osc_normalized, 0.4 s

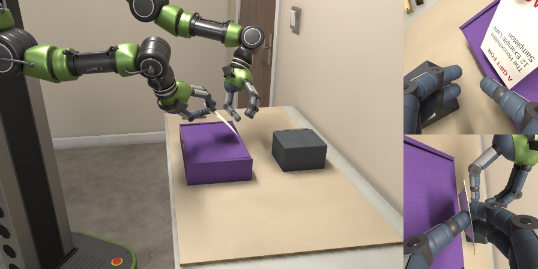R 601 70 1032, 46 75 -48, 47 25 85, 0, tips 0 -7 145, 12 6 146, -12 7 147. L 679 148 997, 37 -65 -67, -88 -1 -48, 20, tips 0 19 146, 12 -18 147, -12 -18 146. Base. Camera 962 -799 1389, -36 83 -42, 92 39 -2

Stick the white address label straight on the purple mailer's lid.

[-0.063, -0.049, -0.192, -0.027, 0.169, -0.037, 1.00, 0.000, 0.000, 0.000, 0.000, 0.000, 0.000, 0.000, 0.000, 0.000, -0.058, -0.198, -0.035, 0.000, 0.000, 0.000, 0.68, 0.000, 0.000, 0.000, 0.000, 0.000, 0.000, 0.000, 0.000, 0.000, 0.000, 0.000, 0.000]
